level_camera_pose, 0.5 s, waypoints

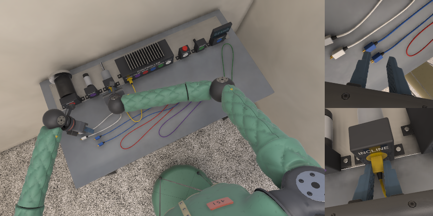R -274 1097 412, -30 72 63, 90 0 43, 17. L -364 1033 171, 38 92 -8, 90 -39 -19, 28. Base. Camera 1141, 1 96 27, 100 -1 0
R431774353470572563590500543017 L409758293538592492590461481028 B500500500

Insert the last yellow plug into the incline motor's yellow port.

R432774353470572563590500543031
